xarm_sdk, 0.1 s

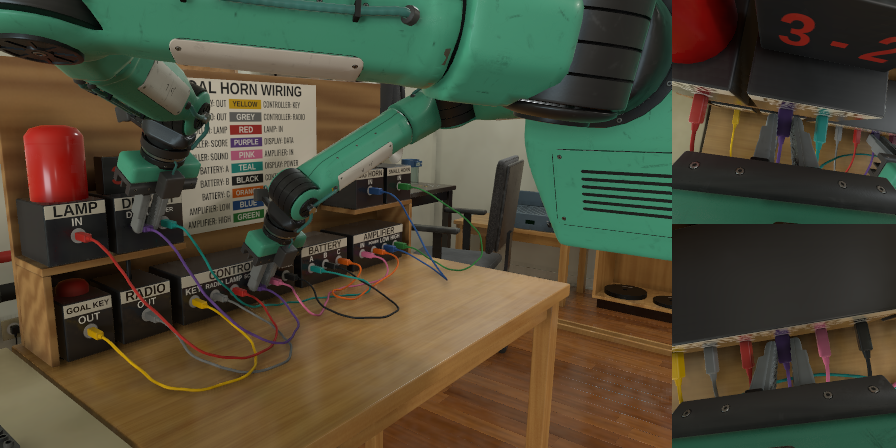R 694 79 50, 50 0 -86, 1 -100 0, 16. L 690 305 200, 51 1 -86, 1 -100 0, 16. Base. Camera -101 724 359, 66 -72 -19, -74 -68 0
right.set_servo_cartesian([693.6, 78.8, 50.1, 179.7, -30.1, 0.6])
right.set_gripper_position(122)
left.set_servo_cartesian([689.8, 305.4, 200.1, -179.9, -30.4, 0.6])
left.set_gripper_position(121)
base.move(0.0, 0.0, 0.0)

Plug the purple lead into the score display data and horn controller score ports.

right.set_servo_cartesian([694.2, 77.9, 49.8, 179.7, -30.2, 0.6])
right.set_gripper_position(214)
left.set_servo_cartesian([691.2, 304.9, 199.4, -180.0, -30.4, 0.7])
left.set_gripper_position(214)
base.move(-0.2, 0.0, 0.0)
